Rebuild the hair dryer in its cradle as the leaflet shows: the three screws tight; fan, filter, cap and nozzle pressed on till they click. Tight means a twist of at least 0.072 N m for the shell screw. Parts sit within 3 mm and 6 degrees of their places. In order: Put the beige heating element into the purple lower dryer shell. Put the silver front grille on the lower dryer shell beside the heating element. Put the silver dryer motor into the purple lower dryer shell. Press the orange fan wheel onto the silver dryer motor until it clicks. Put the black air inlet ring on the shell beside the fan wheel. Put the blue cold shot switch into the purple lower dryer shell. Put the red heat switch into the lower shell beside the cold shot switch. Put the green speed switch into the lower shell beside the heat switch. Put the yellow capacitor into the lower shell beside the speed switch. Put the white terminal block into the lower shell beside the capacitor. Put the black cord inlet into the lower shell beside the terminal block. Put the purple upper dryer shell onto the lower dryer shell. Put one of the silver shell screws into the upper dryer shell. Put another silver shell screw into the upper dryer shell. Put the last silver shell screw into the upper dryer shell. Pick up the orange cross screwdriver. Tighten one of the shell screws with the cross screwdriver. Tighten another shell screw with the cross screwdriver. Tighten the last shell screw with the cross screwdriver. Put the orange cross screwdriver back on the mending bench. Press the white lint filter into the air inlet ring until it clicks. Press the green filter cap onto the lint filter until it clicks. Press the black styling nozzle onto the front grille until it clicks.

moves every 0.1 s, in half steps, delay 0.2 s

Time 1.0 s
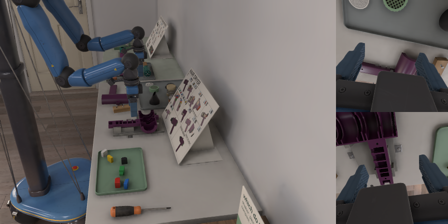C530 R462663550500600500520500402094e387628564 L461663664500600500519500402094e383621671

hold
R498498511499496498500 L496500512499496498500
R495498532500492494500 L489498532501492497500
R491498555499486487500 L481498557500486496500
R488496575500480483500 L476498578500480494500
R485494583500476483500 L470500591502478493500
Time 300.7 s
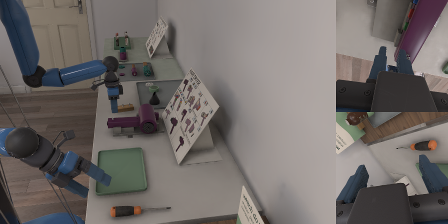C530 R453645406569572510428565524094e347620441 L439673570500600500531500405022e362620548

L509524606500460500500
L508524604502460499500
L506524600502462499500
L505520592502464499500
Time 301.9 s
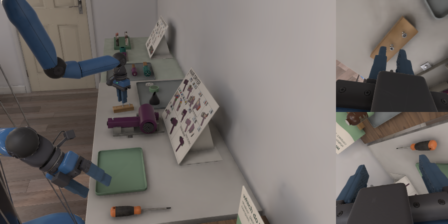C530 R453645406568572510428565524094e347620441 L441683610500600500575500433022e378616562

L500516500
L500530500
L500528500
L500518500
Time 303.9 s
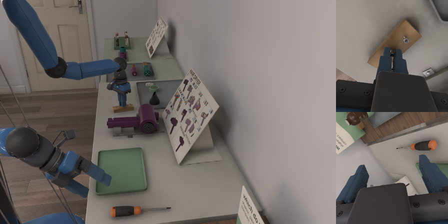C530 R453645406568572510428565524094e347620441 L442687610500600500575500434008e378616562

L529448437501526502500
L538458419499532503500
L544470408498536501500
L547476405499536498500
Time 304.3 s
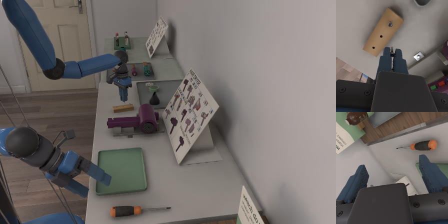C530 R453644406569572510428565524094e347620441 L447675600500600501564501423008e378617558

L545480406499538498500
L546482407498538501500
L546488407498536501500
L543494411498534501500
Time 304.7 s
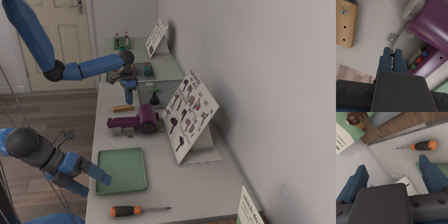C530 R453645406568572510428565524094e347620441 L457670579500600501540501408008e382616553

L538500426499530498500
L527502447499522498500
L514502469498514501500
L506502489
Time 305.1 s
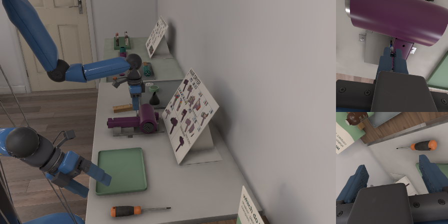C530 R453645406568572510428565524094e347620441 L466670561500600501517501401008e387615550

hold
L498500501
hold
L497500499
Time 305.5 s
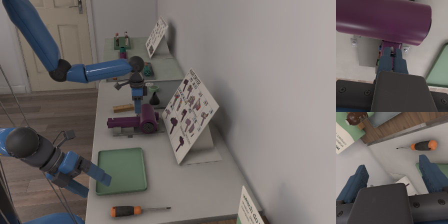C530 R453645406568572510428565524094e347620441 L467670559500600500513500401008e388615550

L496504500
L493506498
L493508498499502498500
L496508500
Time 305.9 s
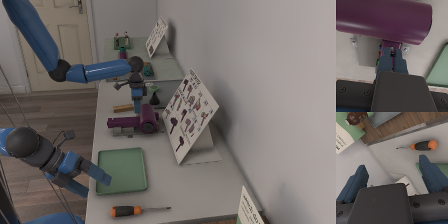C530 R453645406568572510428565524094e347620441 L466671559499600500513500401008e387615549

L498508501
L500508500
L500510500
L500510500
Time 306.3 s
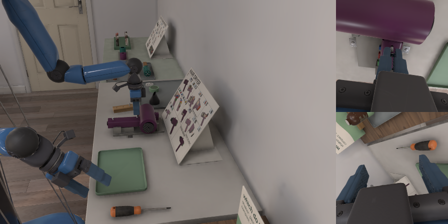C530 R453645406569572510428565524094e347620441 L465672559500600499512499401008e386615549

L500510500
L500510500
L500508500
L500508500
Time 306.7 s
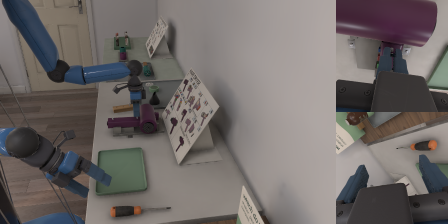C530 R453645406568572510428565524094e347620441 L466675558500600499512499401008e386615549

L500510500
L500510500
L500508500
L500506500
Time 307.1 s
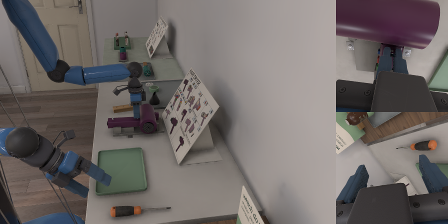C530 R453645406568572510428565524094e347620441 L466677558500600499512499401008e386615549

hold
hold
hold
hold
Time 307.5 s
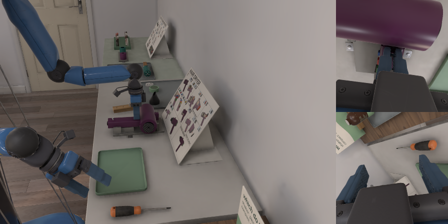C530 R453645406569572510428565524094e347620441 L465678559500600500512500401008e386615549

L499500498500500500514
L499500498500500500513
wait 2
L500500500
hold
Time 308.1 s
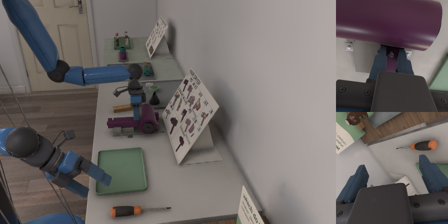C530 R453645406568572510428565524094e347620441 L465678558500600500512500401022e386615549

L501488502
L500468500
L494458517500498500500
L486462548500494500500
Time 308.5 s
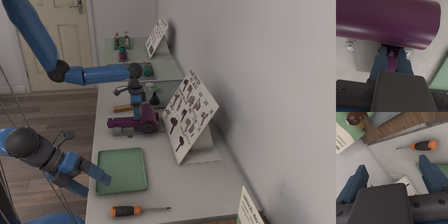C530 R453645406568572510428565524094e347620441 L466675558500600500512500401021e386615549

L480478576500492500500
L476498593500492500500
L473512603500490500500
L473520603501488502500
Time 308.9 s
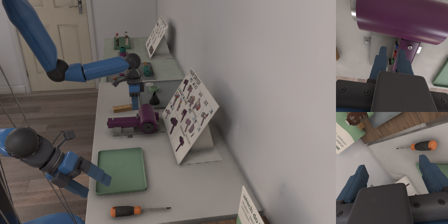C530 R453645406569572510428565524094e347620441 L462670573501600499517499401021e384616553

L473524603503490501500
L474526600502490499500
L475528595502490499500
L477534590502490499500
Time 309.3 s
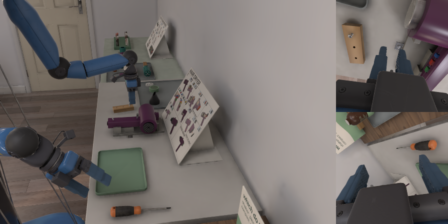C530 R453645406568572510428565524094e347620441 L455675596500600499525499403021e384615560

L481532574500492500500
L486524553
L493516531503498501500
L498506511
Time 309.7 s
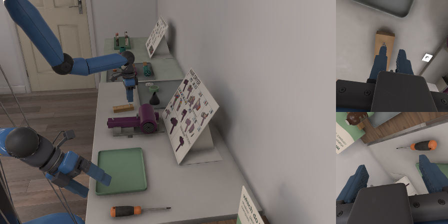C530 R453644406569572510428565524094e347620441 L451682612500600499530499405021e386613567

hold
hold
hold
hold
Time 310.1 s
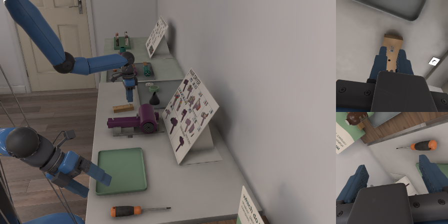C530 R453645406568572510428565524094e347620441 L451683613500600500531500405021e386612567

hold
hold
hold
hold
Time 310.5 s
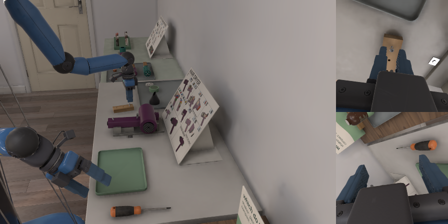C530 R453645406568572510428565524094e347620441 L451683614500600500531500405021e386612567

hold
hold
hold
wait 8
L500514500
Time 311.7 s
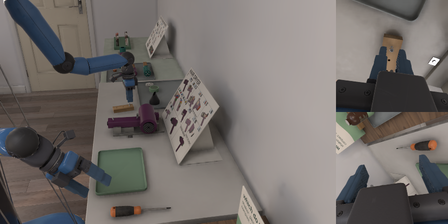C530 R453645406568572510428565524094e347620441 L451683613500600500531500405021e386612567

L500528500
L499528498
L500518500
L500510500
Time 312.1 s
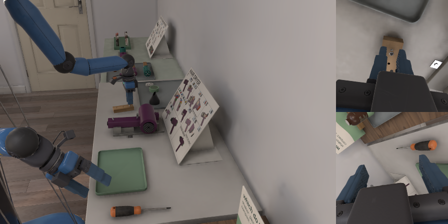C530 R453645406568572510428565524094e347620441 L451687613500600500531500405021e387612568

hold
hold
hold
L498498501500500500479
hold
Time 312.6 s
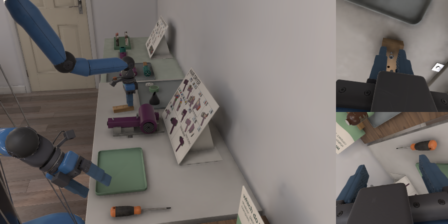C530 R453645406568572510428565524094e347620441 L451689613500600500531500405021e387612568

L500500500
hold
hold
hold
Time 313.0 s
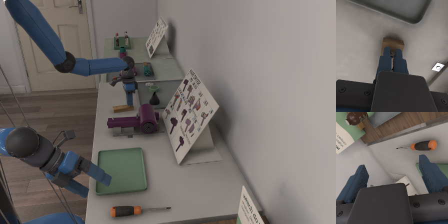C530 R453645406569572510428565524094e347620441 L451689613500600500531500405008e387612568

L500488500
L502468499
L508446493
L516430481500502500500
L526422468500504500500
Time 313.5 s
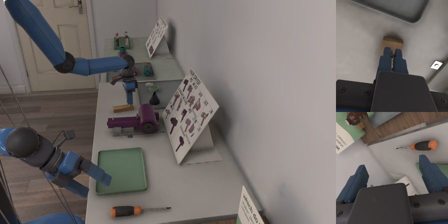C530 R453645406568572510428565524094e347620441 L451684613500600500531500405008e386613567

L539422455498506501500
L551432444498508501500
L563446435500510500500
L568460431500510500500
